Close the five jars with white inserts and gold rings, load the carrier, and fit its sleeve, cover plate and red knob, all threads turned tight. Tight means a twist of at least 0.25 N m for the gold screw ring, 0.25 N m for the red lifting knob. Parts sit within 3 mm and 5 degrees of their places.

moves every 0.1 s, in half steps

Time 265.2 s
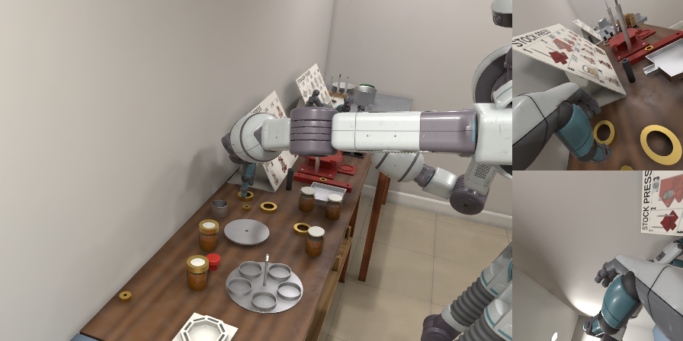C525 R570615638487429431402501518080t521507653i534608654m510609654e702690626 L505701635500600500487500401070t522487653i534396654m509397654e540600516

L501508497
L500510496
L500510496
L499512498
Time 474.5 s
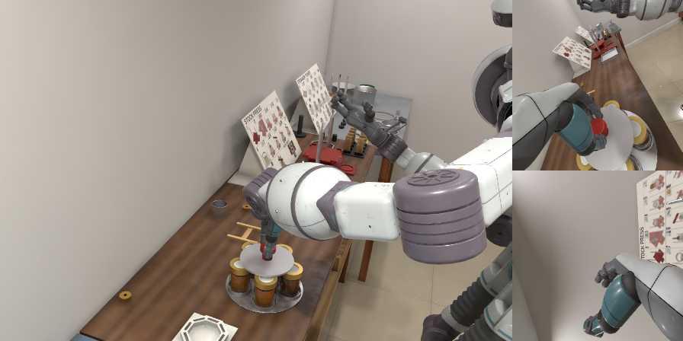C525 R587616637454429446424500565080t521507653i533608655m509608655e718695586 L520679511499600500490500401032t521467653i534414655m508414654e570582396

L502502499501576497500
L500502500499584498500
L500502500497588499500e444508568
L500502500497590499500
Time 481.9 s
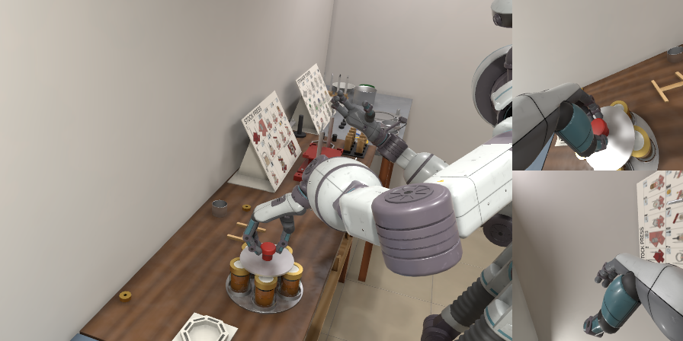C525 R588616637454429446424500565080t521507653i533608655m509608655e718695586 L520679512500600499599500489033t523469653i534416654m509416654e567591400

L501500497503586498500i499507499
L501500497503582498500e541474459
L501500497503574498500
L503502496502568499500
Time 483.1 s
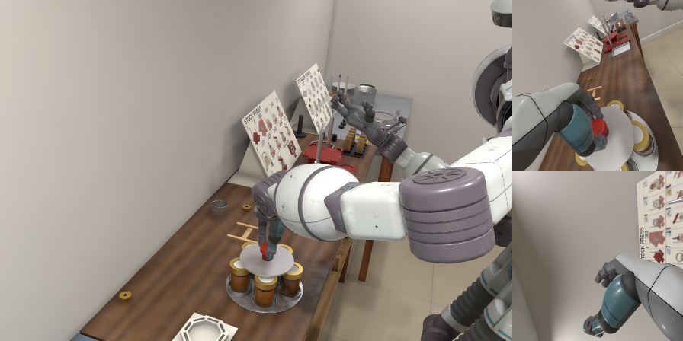C525 R587616637454429446424500565080t521507653i533608655m509608655e718695586 L520679511499600500507500400032t522468653i534415655m509415655e571581394

L501500497499568498500
L501500497499580498500
L499500498498586497500t499488497i499508498m500510496e448512559
L499500498498588497500
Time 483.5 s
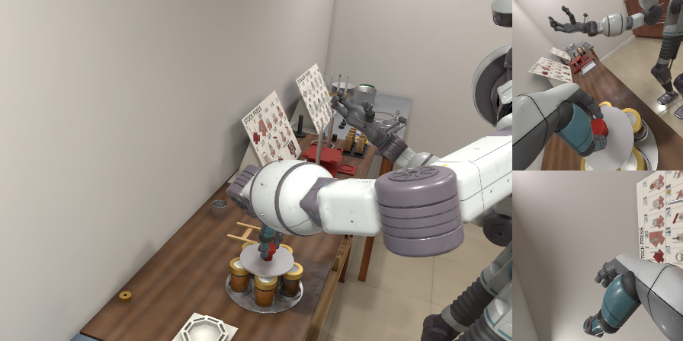C525 R587616637454429446424500565080t521507653i533608655m509608655e718695586 L520679511499600501455500411032t521468653i534415655m509415655e563583403

L500500500499590498500e441504576
L500500500497590499500
L500500500497590499500e448498579
L500500500497590499500
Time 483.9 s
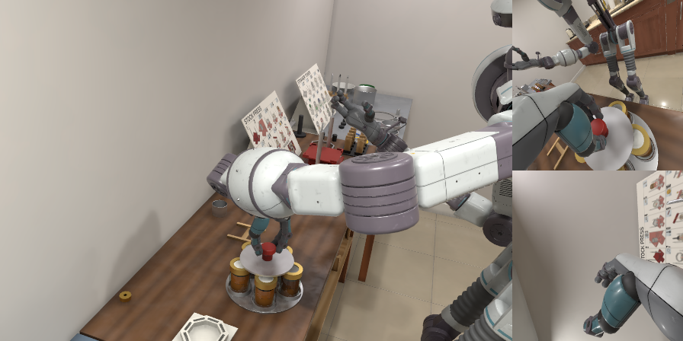C525 R587616637454429446424500565080t521507653i533608655m509608655e718695586 L520679511500600501410500456032t520469653i534417654m509416655e552584418

L500500500497590499500e458494576
L500500500498588501500
L500500500498588501500e468488566
L500500500498588501500
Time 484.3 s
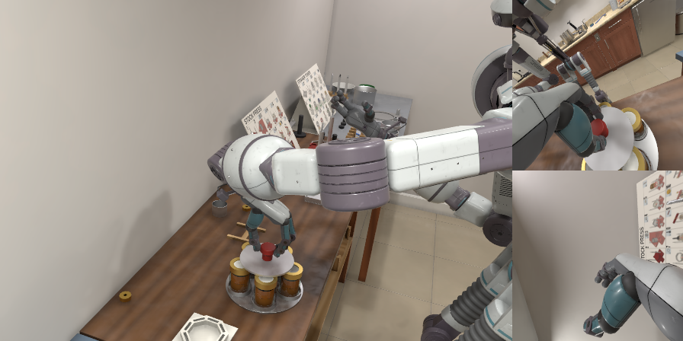C525 R587616637454429446424500565080t521507653i533608655m509608655e718695586 L520679511500600502402500519032t520469653i534417654m509416654e545583431

L499500503497590502500e476484556
L499500503497588502500
L501500502498582501500e487482535
L501500502498570501500t502486498i499505499m500508498
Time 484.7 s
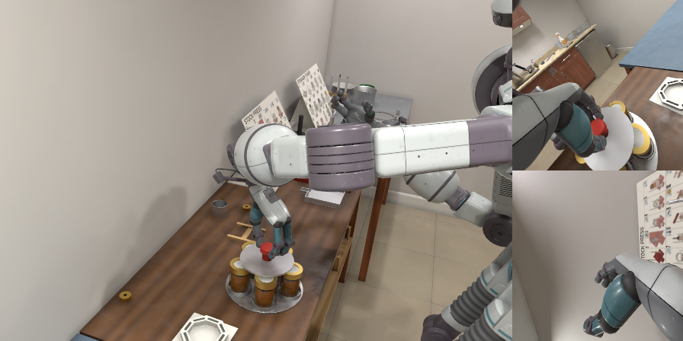C525 R587616637454429446424500565080t521507653i533608655m509608655e718695586 L520679511500600501432500573032t520470653i534417654m509416654e541580440

L500500500498544501500
hold
L500500500500502500500
L500500500500500500500
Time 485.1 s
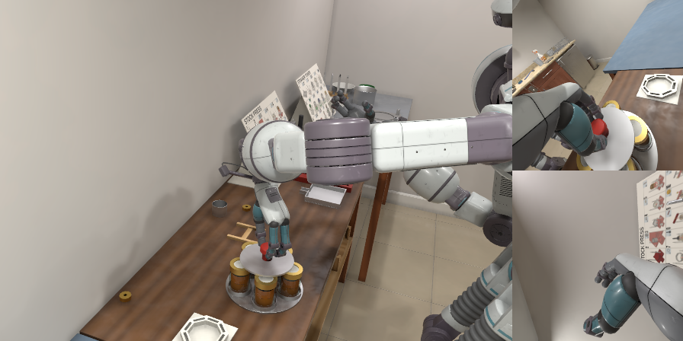C525 R587616637454429446424500565080t521507653i533608655m509608655e718695586 L520679511500600500447500585032t521469653i534417655m509416655e540579442

Lt500489498i499505499m500507498
Lt500496499i500502499m500503499
L500498500t500501500i500499500m500499500
hold
Lt500501500i500499500m500499500
L500500500500498500500i500499500m500499500
L500500500500496500500t500502500i500497500m500497500
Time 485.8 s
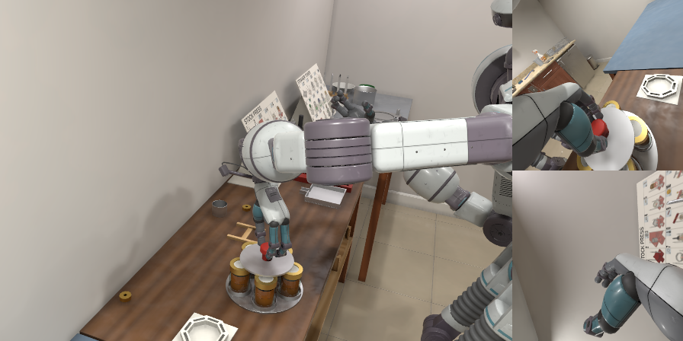C525 R587616637454429446424500565080t521507653i533608655m509608655e718695586 L520679511500600500447500585036t521471654i534415655m509414655e540579442

L500500500500472500500t500506500i500494500m500493499
L500500500500444500500t500507500i500492500m500492499e505508488
L499500498500424500500
L499500498502416499500t500502500m500498500e513514465
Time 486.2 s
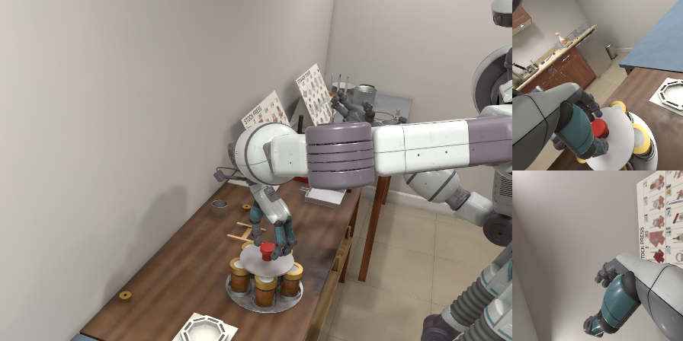C525 R587616637454429446424500565080t521507653i533608655m509608655e718695586 L520679511499600500422500562050t521478654i534407655m509406654e541581439

L500502496502412499500
L501500497502410499500e523512446
L501498497502408499500
L499498498502408499500e534506433
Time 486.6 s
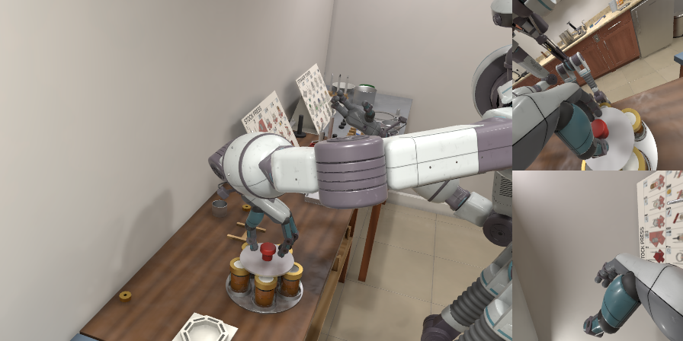C525 R587616637454429446424500565080t521507653i533608655m509608655e718695586 L520679511500600499401500511051t521478654i534406655m509406654e546584429

L501502497502410499500
L501500497503410501500e542502424
L501502497503410501500
L502498499503410501500e552496421
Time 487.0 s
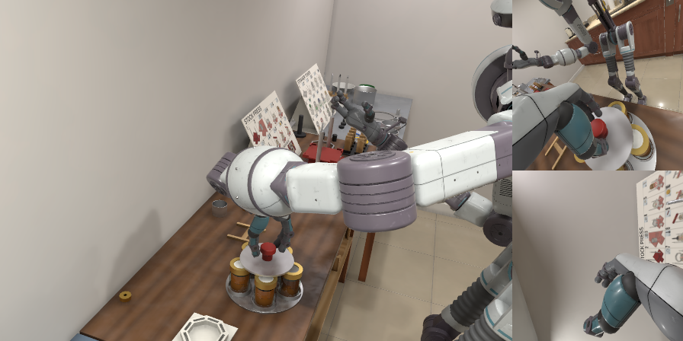C525 R587616637454429446424500565080t521507653i533608655m509608655e718695586 L520679511500600499418499442051t521478654i534406655m509406654e554584415

L502498499503410501500
L502498499503410501500
L502500499503412501500e555488435
L502500499503416501500
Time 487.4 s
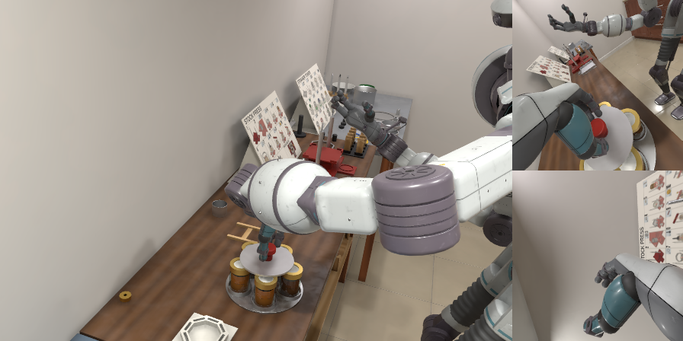C525 R587616637454429446424500565080t521507653i533608655m509608655e718695586 L520679511501600498469499405051t521478654i534406655m509406654e565583401

L501498502504426503500
L503502501501438502500
L501498502501444502500e521480479
L501500502501448502500
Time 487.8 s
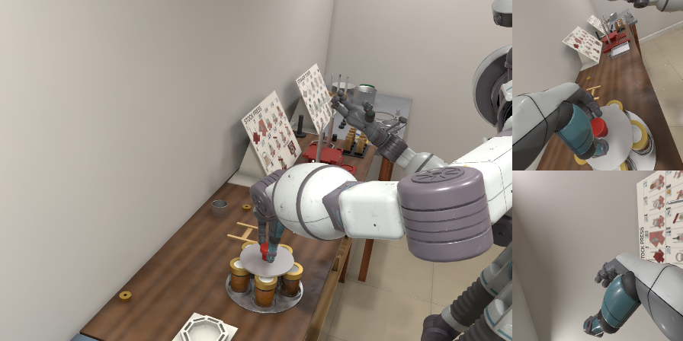C525 R587616637454429446424500565080t521507653i533608655m509608655e718695586 L521679511501600499516499401051t521478654i534406655m509406654e571579394

L501500502501450502500e522508478
L503500501501450502500e526532477
L502500499501448502500e526538477
L502500499501446502500
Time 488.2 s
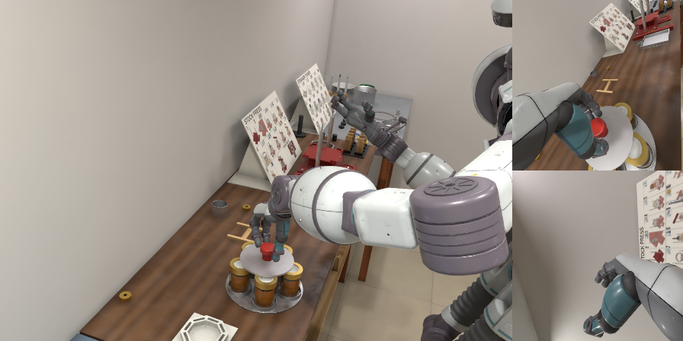C525 R587616637454429446424500565080t521507653i533608655m509608655e718695586 L521679511501600500551499414051t521478654i534406655m509406654e576583391

L500500500499442503500
L498500501499440503500
L499500503499432503500
L498500501499424503500
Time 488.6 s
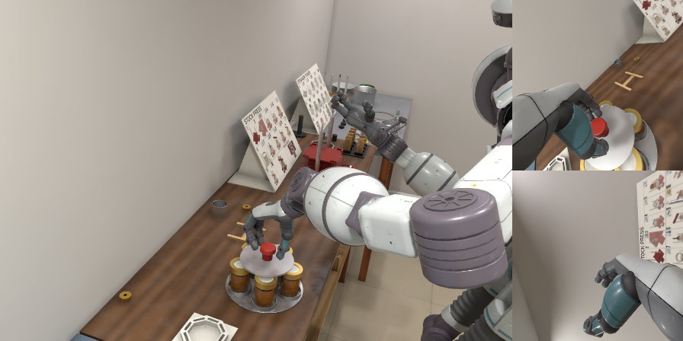C525 R587616637454429446424500565080t521507653i533608655m509608655e718695586 L521679511501600500583499444051t521478654i534406655m509406654e576588391

L499500503498418501500e459524541
L499500503498414501500
L499500503498410501500e439526568
L501502502498410501500
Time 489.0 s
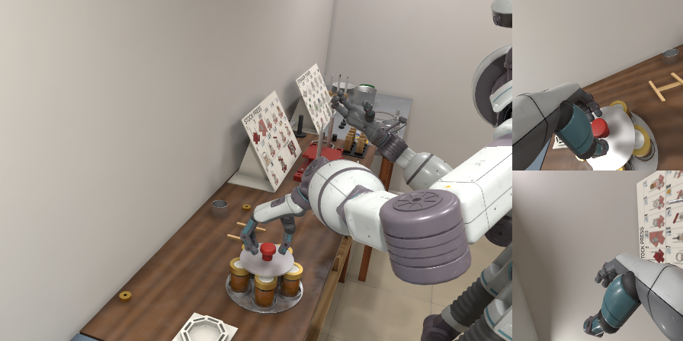C525 R587616637454429446424500565080t521507653i533608655m509608655e718695586 L520679511500600502600500502051t521478654i534406655m509406654e567593400

L501500502496416500500
L501502502495424498500e447526577
L501500502496446500500
L501500502496474500500
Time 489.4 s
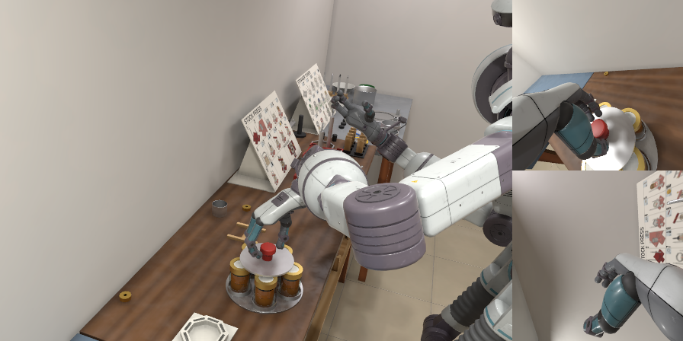C525 R587616637455429446424500565080t521507653i533608655m509608655e718695586 L520679512499600501586500551051t521478654i534406655m509406654e557598413

hold
hold
Lt500498500
Lt500494500i500504500m500504500
